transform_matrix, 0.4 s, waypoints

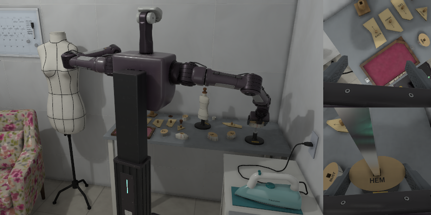R 580 -522 127, 63 17 -76, 26 -97 0, 94. L 400 331 314, 35 -15 -92, -43 -90 -1, 110. Base. Camera -1139 -669 816, 85 41 -34, 44 -90 0
right matrix: 0.731 0.260 0.631 0.580 0.194 -0.966 0.173 -0.522 0.655 -0.004 -0.756 0.127; gripper: 0.094
left matrix: 0.833 -0.429 0.349 0.400 -0.402 -0.903 -0.152 0.331 0.381 -0.014 -0.925 0.314; gripper: 0.110
base: 0.000 0.000 0.000

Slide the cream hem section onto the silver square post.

right matrix: 0.729 0.256 0.634 0.580 0.194 -0.967 0.167 -0.523 0.656 0.001 -0.755 0.089; gripper: 0.090
left matrix: 0.833 -0.429 0.350 0.400 -0.402 -0.903 -0.152 0.331 0.381 -0.014 -0.924 0.314
